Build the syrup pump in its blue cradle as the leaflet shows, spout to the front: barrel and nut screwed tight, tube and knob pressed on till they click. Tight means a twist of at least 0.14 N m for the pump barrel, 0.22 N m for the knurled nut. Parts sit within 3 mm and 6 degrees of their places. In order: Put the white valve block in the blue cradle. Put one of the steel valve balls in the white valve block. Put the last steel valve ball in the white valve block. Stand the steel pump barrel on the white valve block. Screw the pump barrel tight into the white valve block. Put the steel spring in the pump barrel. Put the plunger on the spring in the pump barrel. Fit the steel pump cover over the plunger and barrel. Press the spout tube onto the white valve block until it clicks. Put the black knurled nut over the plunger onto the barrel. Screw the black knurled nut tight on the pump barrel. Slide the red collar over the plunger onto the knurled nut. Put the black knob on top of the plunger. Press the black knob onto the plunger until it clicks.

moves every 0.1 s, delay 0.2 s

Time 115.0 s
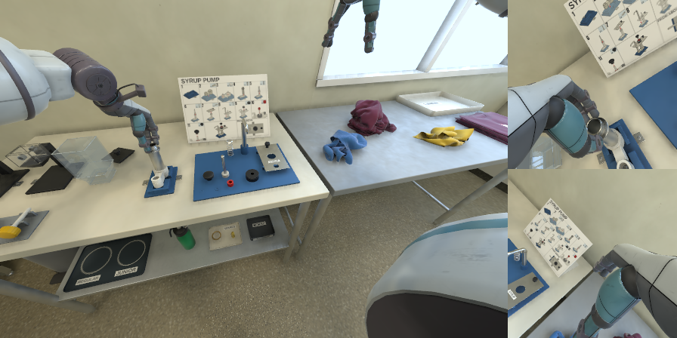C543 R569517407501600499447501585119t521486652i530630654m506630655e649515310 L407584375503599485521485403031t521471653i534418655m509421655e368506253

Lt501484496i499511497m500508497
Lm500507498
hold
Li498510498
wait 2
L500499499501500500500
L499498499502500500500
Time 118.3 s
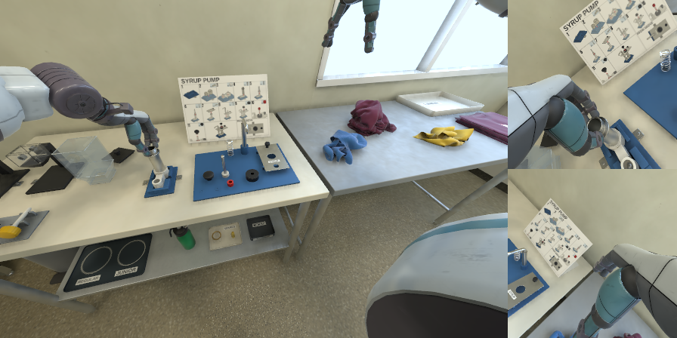C543 R569517407501600500447501585119t521486652i530630654m506630655e649515310 L407585371500600500499500400025t526467653i534419655m509424654e361508242

L501502500500511499500t496465487m499511495
L501502500
hold
Lt493465487i497522492
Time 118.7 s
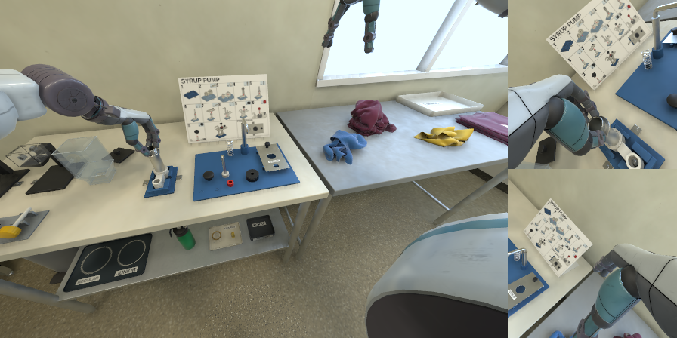C543 R569517407501600500447501585119t521486652i530630654m506630655e649515310 L407585371500600501484501401024t529467653i534418655m508426653e359511241

Lt495474492i498517495m500508497
Lt498491498i500506499m500503499
L501502500499502500500t501500500i501500500m500499500
Lt500501500i500499500
Lm500499500
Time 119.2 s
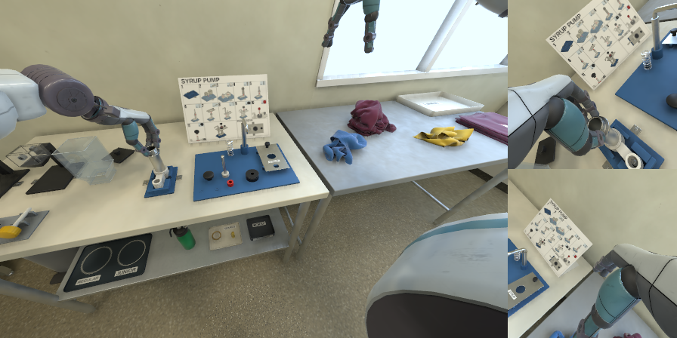C543 R569517407501600500447501585119t521486652i530630654m506630655e649515310 L407585371500600501484501401026t529468653i534418655m507425653e359512242

Lt499500500i499499500m500498500
Lt499502500i500497500m500496500
Lt497505499i500494499m501490500
Lt494505500i500496500m501487501
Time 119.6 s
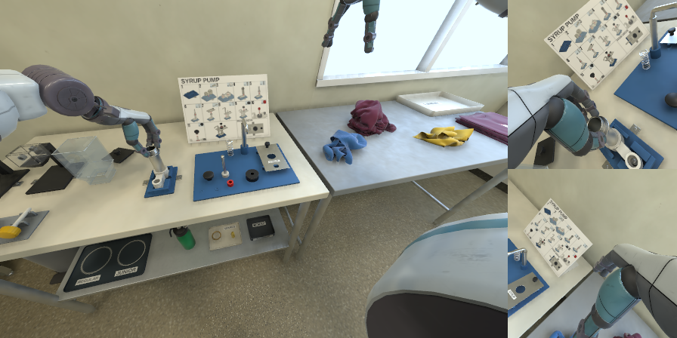C543 R569517407501600500447501585119t521486652i530630654m506630655e649515310 L407586371500600500483500402029t529469653i533416655m507423653e359512242

Lt495502500i500498500m502490501
Lt496499501i500501500m501497501
Lt498498500
Lm500502500
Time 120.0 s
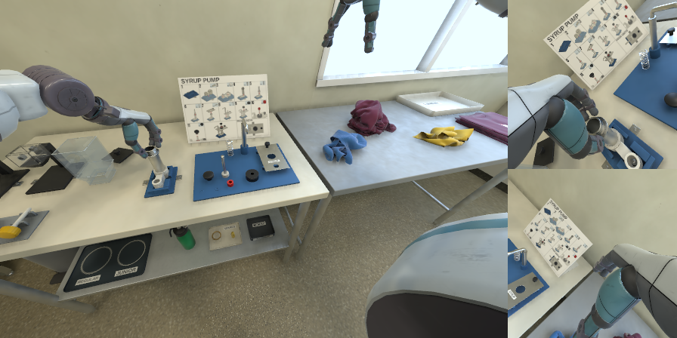C543 R569517407501600500447501585119t521486652i530630654m506630655e649515310 L407586371500600500482500402042t523474653i534411655m509411654e359512242

L500499500t499499500
L500497500
L500489500e502492500
L503480501
L515477508500502500500
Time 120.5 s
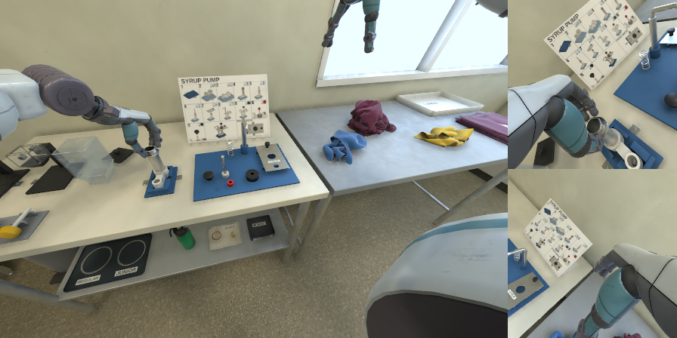C543 R569517407501600500447501585119t521486652i530630654m506630655e649515310 L407585371500600500482500402039t522472653i534412655m509412654e359512242

L528482515500505500500
L539490521500507500500e518496529
L545495524500507500500e521497532
L547498525500508500500e524499535
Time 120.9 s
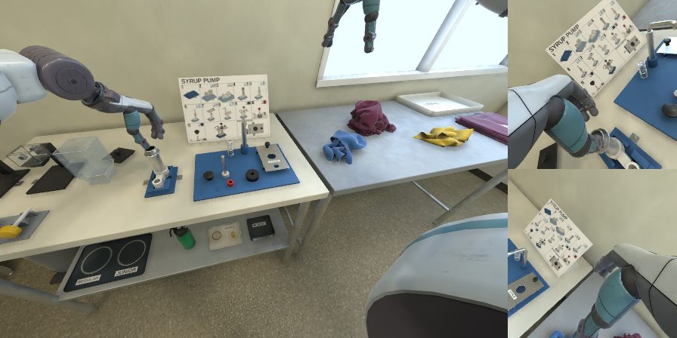C543 R569517407501600500447501585119t521486652i530630654m506630655e649515310 L413577375500600500479500402039t522472653i534412655m509412654e362509246

L548500524500508500500e525502535
L547501524501508500500e525506534
L547503524501508500500e527508535
L547506524500508500500e528508532
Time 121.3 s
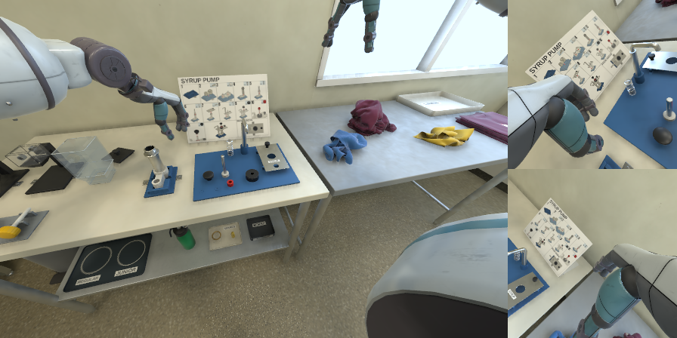C543 R569517407501600499447501585119t521486652i530630654m506630655e649514310 L432576384500600499468499405039t522472653i534412655m509412654e372508259

L547505525501508500500e530510533
L546509524501508500500e531514533
L544511523501508500500e531514530
L538515519500508500500e529514526
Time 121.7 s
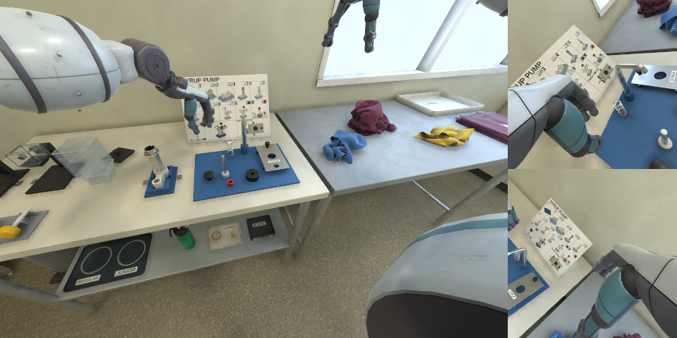C543 R569517407501600499447501585119t521486652i530630654m506630655e649514310 L452577394500600499457499410039t522471653i534412655m509412654e384511274

L530518515500506500500
L519519510501504500500
L511519506501503500500
L504513502
